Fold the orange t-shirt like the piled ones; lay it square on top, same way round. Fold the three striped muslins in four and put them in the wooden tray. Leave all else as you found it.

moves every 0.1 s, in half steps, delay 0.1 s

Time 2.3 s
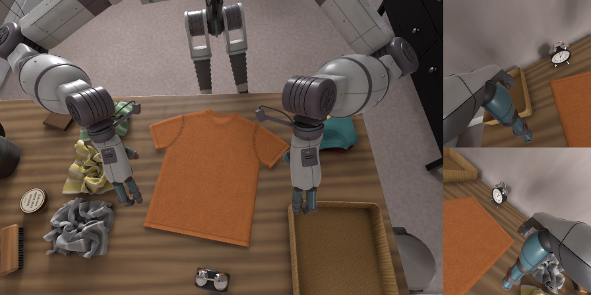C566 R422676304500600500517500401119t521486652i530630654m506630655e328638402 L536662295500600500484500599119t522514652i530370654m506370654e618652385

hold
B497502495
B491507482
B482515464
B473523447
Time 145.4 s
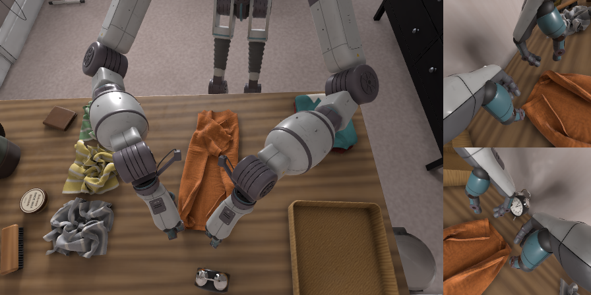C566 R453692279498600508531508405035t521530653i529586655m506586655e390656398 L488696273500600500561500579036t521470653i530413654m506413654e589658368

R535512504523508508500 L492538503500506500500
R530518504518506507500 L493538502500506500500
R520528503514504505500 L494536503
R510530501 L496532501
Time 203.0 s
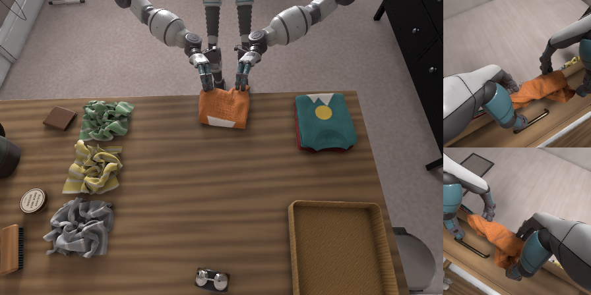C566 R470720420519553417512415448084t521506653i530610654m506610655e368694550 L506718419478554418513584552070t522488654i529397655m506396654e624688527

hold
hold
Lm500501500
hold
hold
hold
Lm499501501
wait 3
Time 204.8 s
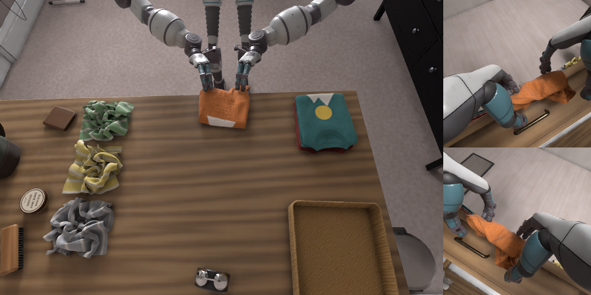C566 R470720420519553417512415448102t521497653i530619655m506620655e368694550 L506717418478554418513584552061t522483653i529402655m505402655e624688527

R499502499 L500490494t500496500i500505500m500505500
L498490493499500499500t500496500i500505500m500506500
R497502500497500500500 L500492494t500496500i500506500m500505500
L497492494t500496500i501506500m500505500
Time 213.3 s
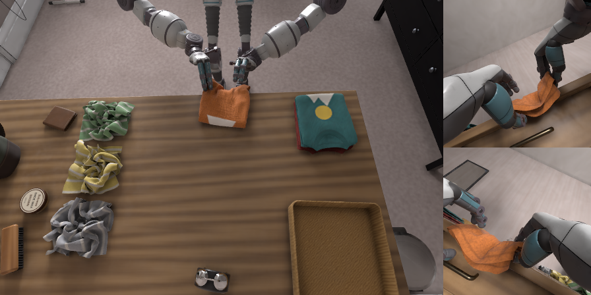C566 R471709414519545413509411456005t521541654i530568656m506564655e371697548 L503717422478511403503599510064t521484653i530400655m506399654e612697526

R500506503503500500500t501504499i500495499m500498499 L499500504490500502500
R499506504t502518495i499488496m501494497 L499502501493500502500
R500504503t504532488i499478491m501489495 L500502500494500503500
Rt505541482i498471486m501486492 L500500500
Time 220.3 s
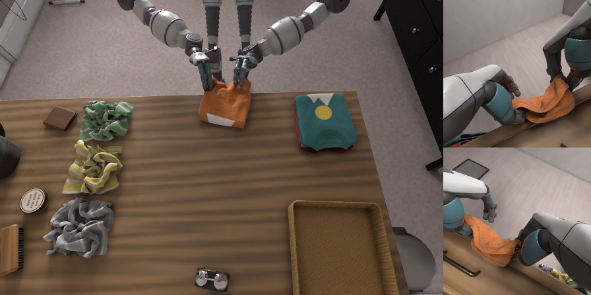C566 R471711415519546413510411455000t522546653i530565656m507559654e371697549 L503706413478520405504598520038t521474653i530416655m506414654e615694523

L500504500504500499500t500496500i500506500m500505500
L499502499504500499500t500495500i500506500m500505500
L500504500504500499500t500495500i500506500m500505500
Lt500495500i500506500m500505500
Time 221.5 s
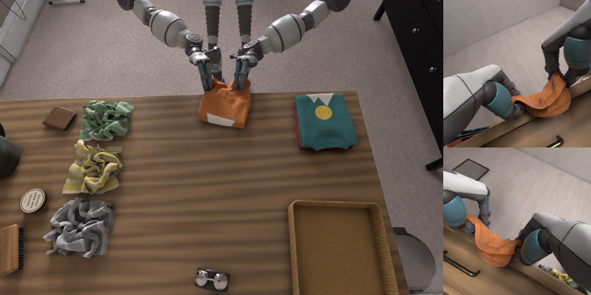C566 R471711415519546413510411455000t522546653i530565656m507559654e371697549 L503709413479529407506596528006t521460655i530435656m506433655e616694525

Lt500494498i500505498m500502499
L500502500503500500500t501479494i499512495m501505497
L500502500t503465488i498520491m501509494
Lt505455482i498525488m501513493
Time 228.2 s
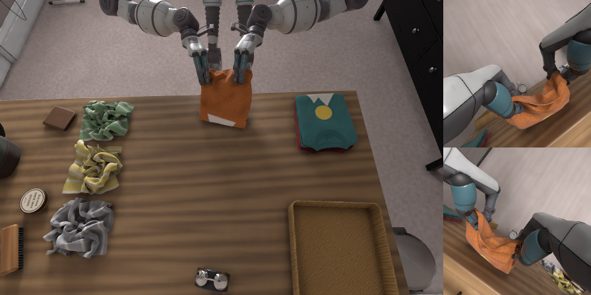C566 R470688405515570430515428432000t522545653i530565656m507559654e361687524 L503685403481569430519573566002t522459654i530437655m506436654e625681505

R497474472518500504500 L500468466520506494500
R497474469518498504500 L498468465520506494500
R495476468518498504500 L499470463520506494500
R495478468520500505500 L499472463520506494500
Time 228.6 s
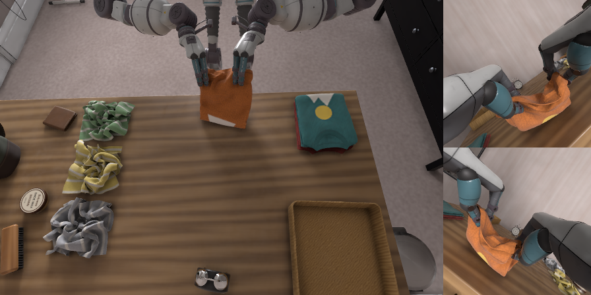C566 R470683399514579440518438423000t522545653i530565656m507559654e360682512 L503679397482579442525561575002t522459654i530437655m506436654e626673493

R495478468521500504500e498466434 L501472462520506494500m501512494e502450438
R498478467521498504500e499466435 L498472462520506494500
R495480468518498504500e501468442 L498472465517506494500
R498482473516498504500e504474450 L498476470517506494500
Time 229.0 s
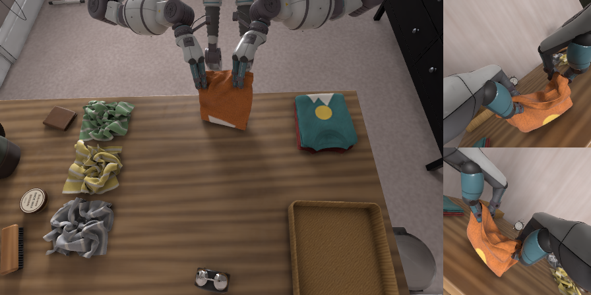C566 R469679393512587451520450416000t522545653i530565656m507559654e359676499 L502674390483587453530550581002t522459654i530437655m507436654e626664481

R497486480513500504500 L500482477513506496500
R498488487510500501500 L500486483508504497500
R500494492506500500500 L500494492
L500496497503500500500
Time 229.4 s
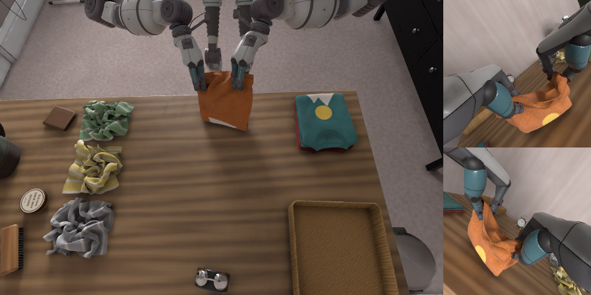C566 R469677390510590459521457412000t522545653i530565655m507559654e360672491 L502671386484591461534542584002t522459654i530437655m507436654e625658474

L500498500
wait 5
L500500500
hold
hold
hold
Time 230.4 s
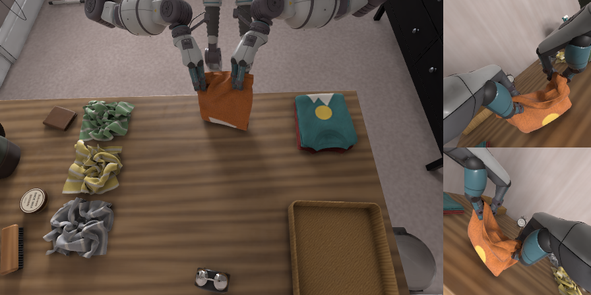C566 R469676389510591459521457412000t522545653i530564655m507559654e360672490 L502670385484591461534542584002t522459654i530437655m507436654e624658473

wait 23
R500494497504500501500 L501492496504500499500
R503486491509498503500 L503484494507500496500
R505476486514496505500 L505472489513500493500
R508472483518496507500 L507468487518498493500
R510464481521496507500 L508458486521498493500
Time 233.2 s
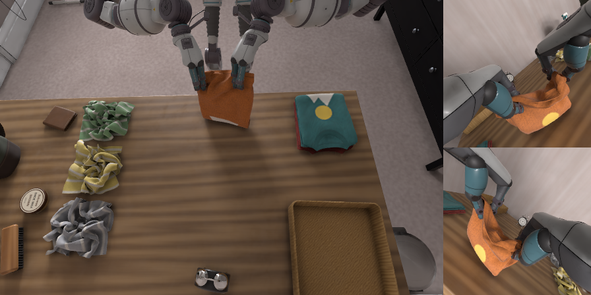C566 R469674388509593463523462410000t522545653i530564655m507559654e361670486 L502668385486593465535537586002t522459654i530437655m507436654e624655470

R512460484524496507500 L511456491523498491500e491452458
R517458494523496505500 L517454500520500491500e495450465
R524460504520496505500 L520456508518500493500e500456475
R524468515517496505500 L524464518517498494500e505466486
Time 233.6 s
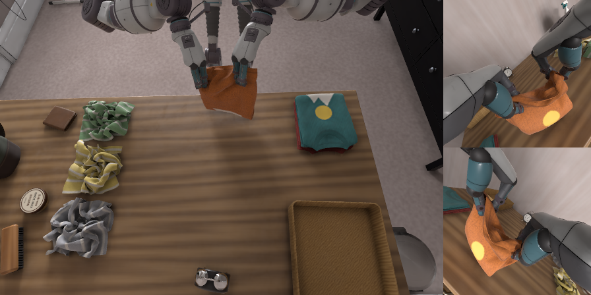C566 R471667386506597478527477406000t522545653i530564655m507559654e366663474 L505660383492597478536523590002t522459654i530437655m507436654e622646462

R526470519514496505500 L524466524514498494500
R524478527510496504500 L526476531511500494500
R527480529509498503500 L525478532510500496500
R526482531509498503500 L525480535508500497500
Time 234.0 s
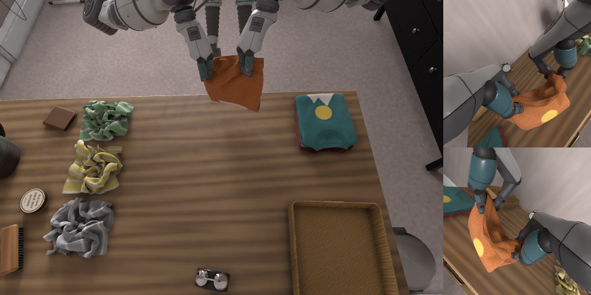C566 R476662389504599487529487405000t522545653i530564655m507559654e372660466 L509654387495599487536514592002t522459654i530437655m507436654e623641461

R526482531509498503500 L526478534507498498500
R525484532507498504500e519488474 L526480534507500498500
R525482532506498503500 L526480534508500497500
R526480531507498501500 L525480535507500496500
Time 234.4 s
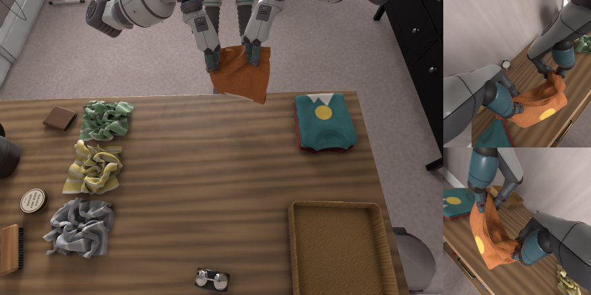C566 R482658397502600493531493405000t522545653i530564655m507559654e376659461 L515650395497600492536508593002t522459654i530437655m507436654e628638463

R526484531509498503500 L523480534507498496500
R524484529509498503500 L522484532508500497500
R522486527506498503500 L522484527508500497500
R517488520504500501500 L517488522
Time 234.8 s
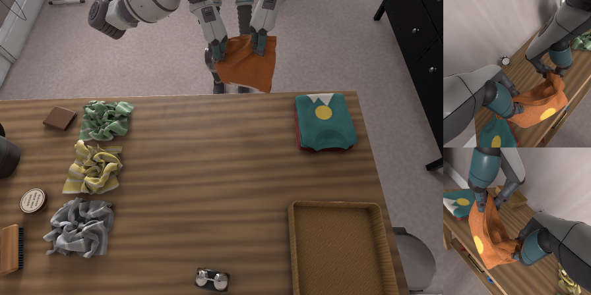C566 R487654403501600498532498405000t522545653i530564655m507559654e381657456 L519646402499600497536503593002t522459654i530437655m507436654e631634465

R512492514504500501500 L512490517504500499500
hold
hold
hold
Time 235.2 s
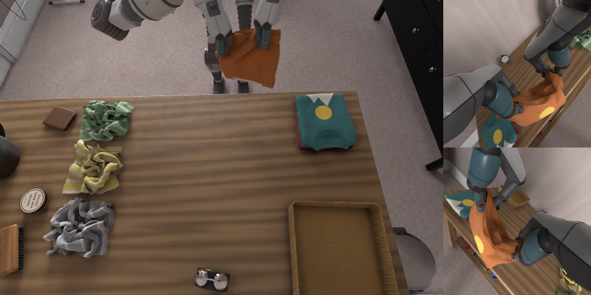C566 R489652406500600500533500405000t522545653i530564655m507559654e384657454 L522644406500600499536500593002t522459654i530437655m507436654e633633467

R500500500
hold
hold
B501503500
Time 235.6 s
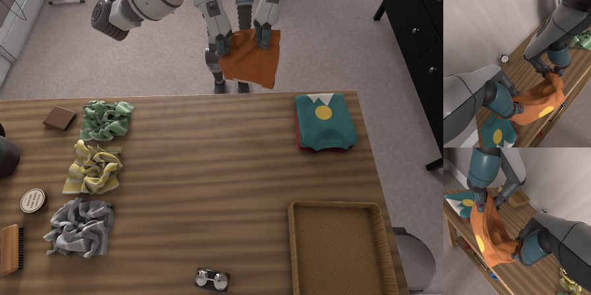C566 R489652406500600500533500405000t522545653i530564655m507559654e384657454 L522644406500600500536500593002t522459654i530437655m507436654e633633467

B502507501
B504512501
B505517502
B506522503
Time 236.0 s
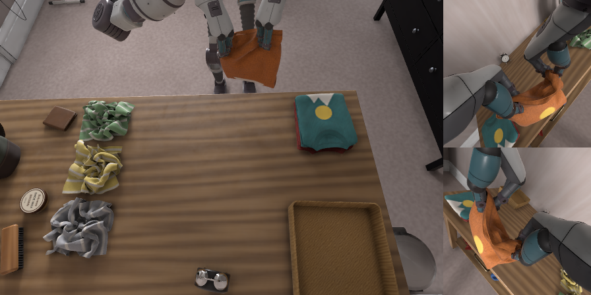C566 R491652406500600500533500406000t522545653i530564655m507559654e386657453 L524644405500600500536500593002t522459654i530437655m507436654e635633466

B507526503
B509529503
B510532504
L501500499 B511535505
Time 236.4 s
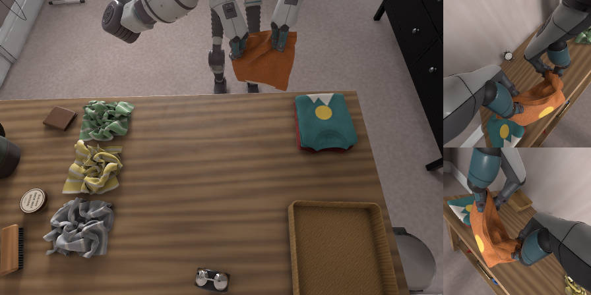C566 R503652403500600500534500406000t522545653i530564655m507559654e397657449 L535644403500600500535500594002t522459654i530437655m507436654e646633464

B511538505
B511540504
B512541505
B512541505
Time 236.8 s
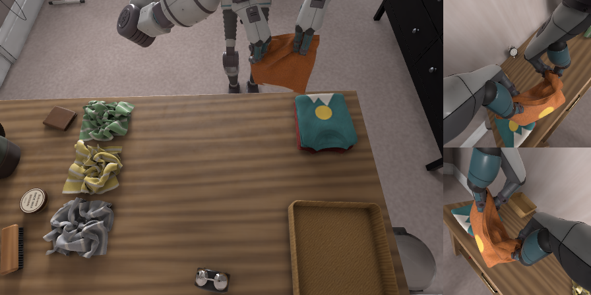C566 R519653398500600500535500406000t522545653i530564655m507559654e413657443 L552644398500600500534500594002t522459654i530437655m507436654e662633462

B512541505
B512540504
B512539505
B511537505
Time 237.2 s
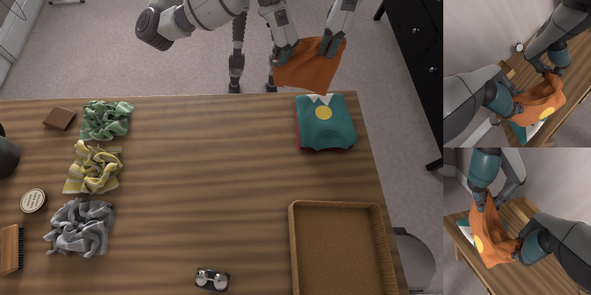C566 R538653393500600500536500407000t522545653i530564655m507559654e431657437 L571644394500600500533500595002t522459654i530437655m507436654e679633459

B510535504
B509531503
B508528503
B507524503
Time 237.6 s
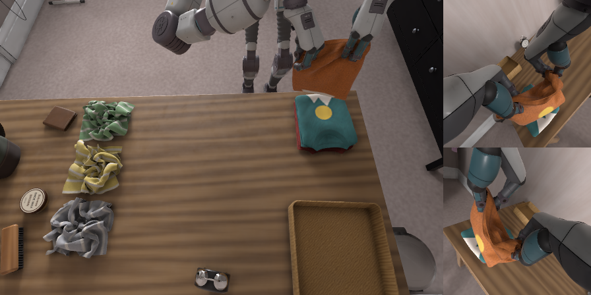C566 R554653390500600500537500407000t522545653i530564655m507559654e446657432 L587644391500600500531500595002t522459654i530437655m507436654e695633457

B506520503
B505515502
B503510501
B502506501
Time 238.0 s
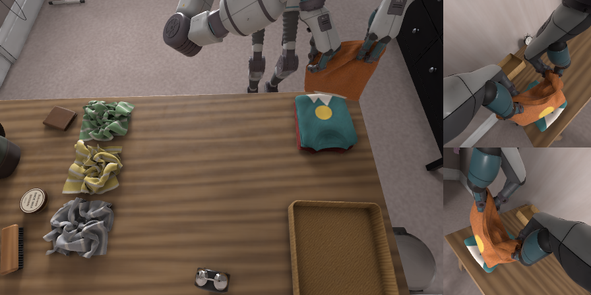C566 R563653388500600500538500407000t522545653i530564655m507559654e456657429 L596644389500600500531500595002t522459654i530437655m507436654e704633456

hold
L499498501
hold
hold
